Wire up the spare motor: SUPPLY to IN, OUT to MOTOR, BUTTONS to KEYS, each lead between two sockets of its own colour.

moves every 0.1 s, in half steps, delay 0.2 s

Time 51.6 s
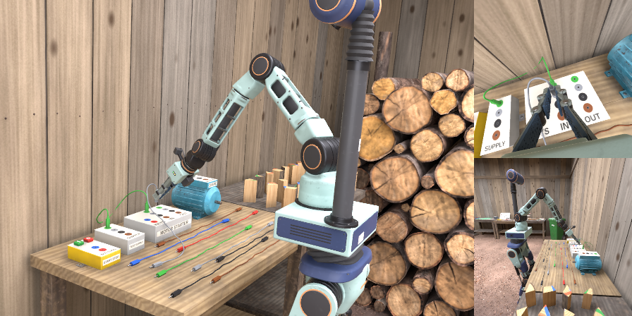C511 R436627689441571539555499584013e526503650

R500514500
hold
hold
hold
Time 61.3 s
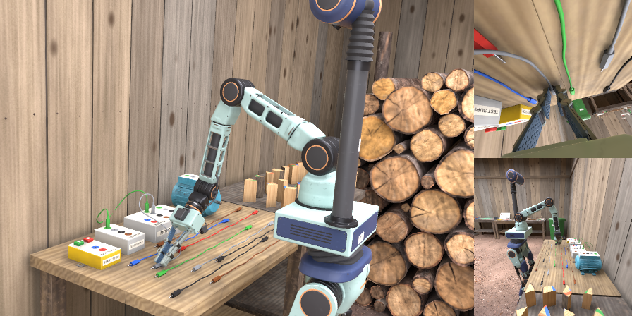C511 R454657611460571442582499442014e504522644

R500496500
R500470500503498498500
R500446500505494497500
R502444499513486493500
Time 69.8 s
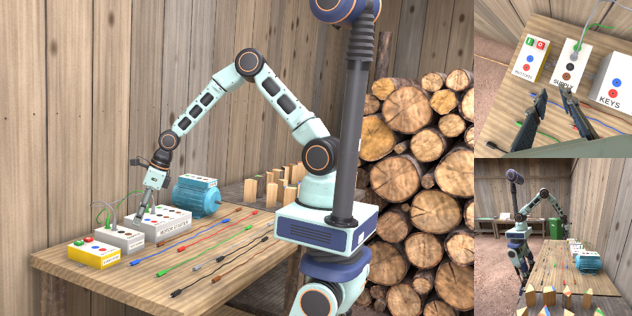C511 R430630629471596496488500599031e513501631

R531504458503514470500
R524504465501526474500
R521502470501532477500
R518502477500532483500
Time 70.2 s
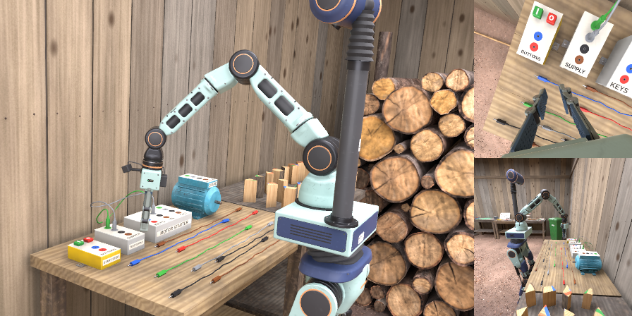C511 R437631620491600498485500599031e507502624

R516502478498534484500
R515502480497534485500
R515502480497534485500
R513502481498534487500
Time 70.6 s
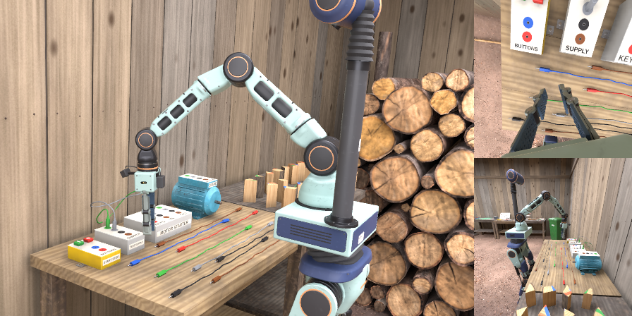C511 R442631614508600499512500599031e503505619

R515502480495534486500
R513502481493534487500
R514502482493534487500
R513500481492536489500
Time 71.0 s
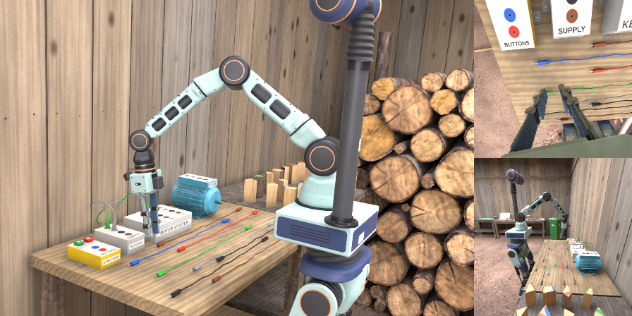C511 R445632609517598493537500593031e501507617

R512500479492536489500
R513500481489534488500
R515500480489534488500
R515502477487534489500
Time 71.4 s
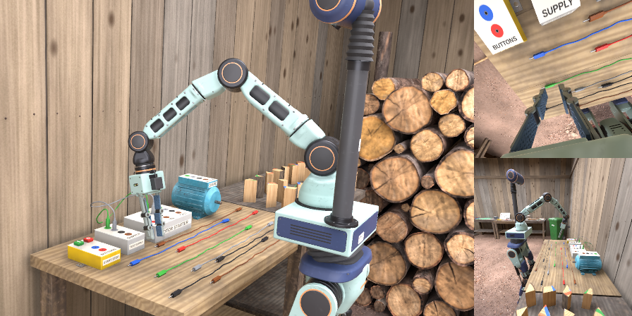C511 R448632605523596482561500579031e500509618

R517502476487534489500
R517500476485532489500
R517500473483530490500
R519502472480530490500
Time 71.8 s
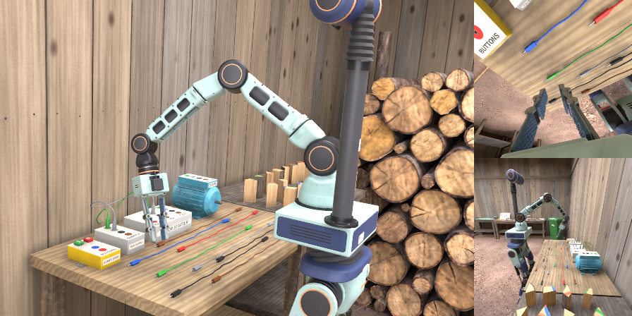C511 R451632600524592468579500561031e500510622

R521500468479530488500
R521500468477530489500
R523500466477528492500
R523500466477528495500
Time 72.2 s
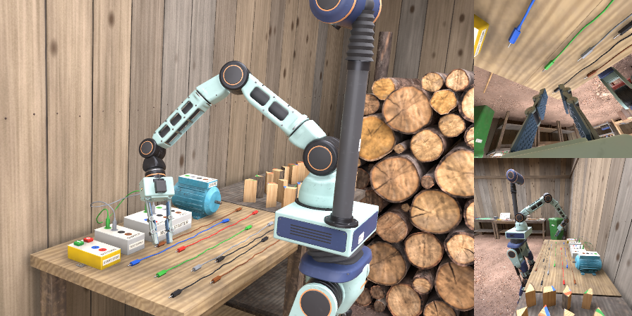C511 R455632594522584451591500541031e502511627

R523502466477528495500
R523502464479532495500
R524502461483534497500
R525500460491536501500
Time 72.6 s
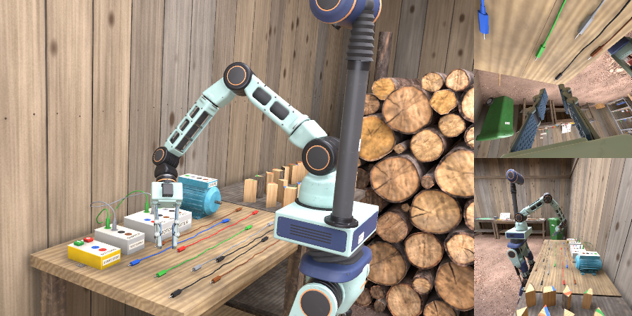C511 R460632586513573433598500520031e505512636

R527504459498536501500
R528508460500536500500
R526514461499538498500
R524524465499540498500
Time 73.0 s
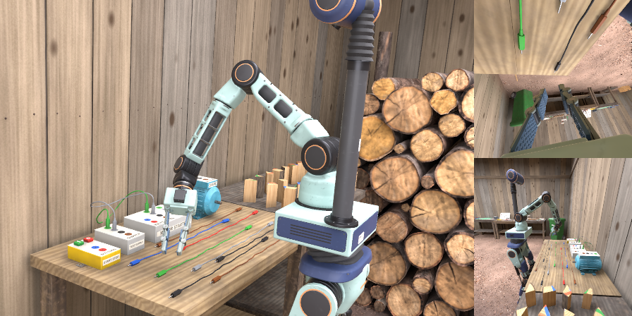C511 R466633577495568427600501493031e512509642

R522534472500536500500
R517538483500530500500
R513536491499524498500e582690628
R505536497500522500500e577682587
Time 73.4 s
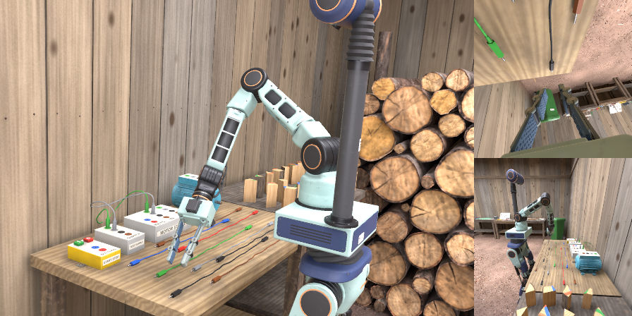C511 R471637569477568431595500469031e521520660

R499544498501518502500e555650546
R497548500500510500500
R500540500500504500500
R501528502
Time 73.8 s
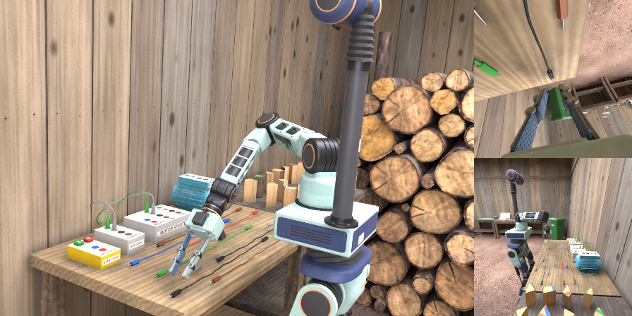C511 R473645567465568436588500452031e536558680

hold
R500504500
hold
hold
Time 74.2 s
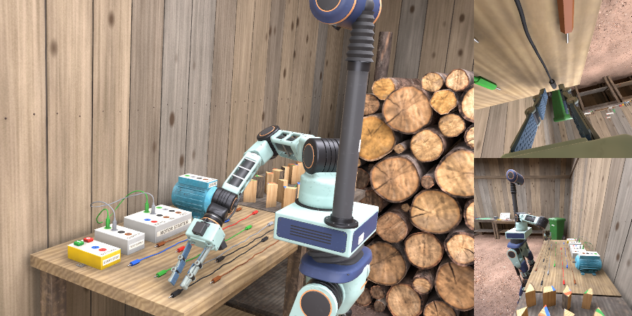C511 R473652567463568437586500450031e538566681

hold
R499506496503498498492
R501516492505498497500
R501522494505498497500
R502522499
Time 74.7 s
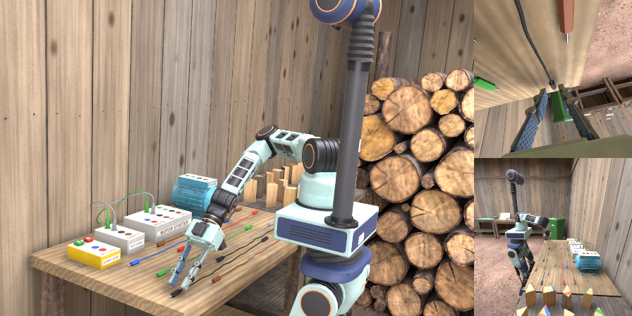C511 R473653566464569437587500450030e536566680

R500514500
hold
R500506500502500499484
hold
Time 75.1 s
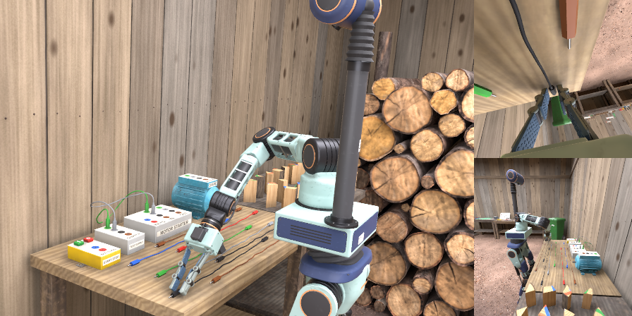C511 R473656566465570438587500451023e534567679

hold
hold
hold
hold
